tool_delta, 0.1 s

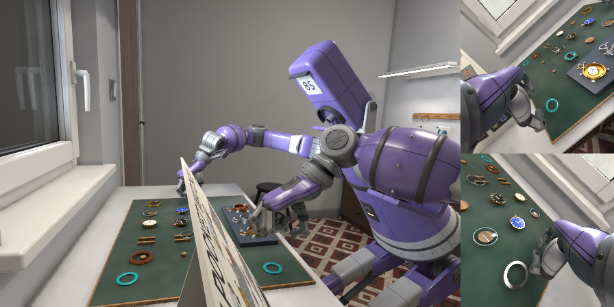R -137 304 920, 0 100 0, -85 0 -53, 6, tips 18 31 107, 18 61 108, 6 44 63, -10 43 56. L 107 253 512, 0 100 0, 100 0 4, 28, tips 16 -17 107, 16 -77 107, 7 -43 74, -10 -40 66. Base. Camera 1114, 0 15 99, 100 -3 0

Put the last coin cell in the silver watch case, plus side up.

R546487480500500500494t500504497i501492496m500501499r500501499 L500500500500500500499t500500500i500500500m500500500r500500499 B500500500
